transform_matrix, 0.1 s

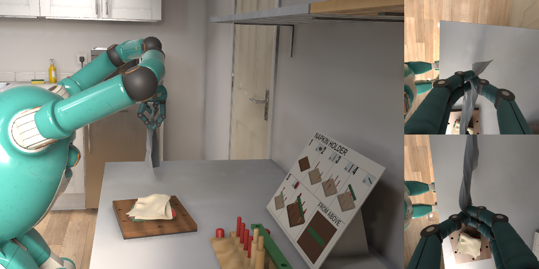R 433 -3 243, 2 16 -99, 100 -1 1, 0, tips 0 -15 144, 12 -2 145, -12 -2 146. L 435 168 273, 0 17 -99, 100 1 0, 0, tips 0 7 145, 12 -3 147, -12 -3 147. Base. Camera 305 -1546 559, 19 96 -22, 98 -18 3
right matrix: 0.008 1.000 0.016 0.433 0.987 -0.010 0.159 -0.003 0.159 0.014 -0.987 0.243; gripper: 0.000; thumb: 0.000 -0.015 0.144; index: 0.012 -0.002 0.145; middle: -0.012 -0.002 0.146
left matrix: -0.006 1.000 0.001 0.435 0.986 0.006 0.166 0.168 0.166 0.002 -0.986 0.273; gripper: 0.000; thumb: 0.000 0.007 0.145; index: 0.012 -0.003 0.147; middle: -0.012 -0.003 0.147
base: 0.000 0.000 0.000

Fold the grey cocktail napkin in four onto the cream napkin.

right matrix: 0.007 1.000 0.011 0.404 0.987 -0.009 0.160 -0.003 0.160 0.010 -0.987 0.243; thumb: 0.000 -0.003 0.139; index: 0.012 -0.009 0.141; middle: -0.012 -0.011 0.141
left matrix: -0.007 1.000 -0.004 0.406 0.986 0.008 0.166 0.167 0.166 -0.003 -0.986 0.274; thumb: 0.000 -0.011 0.137; index: 0.012 0.011 0.140; middle: -0.012 0.013 0.140
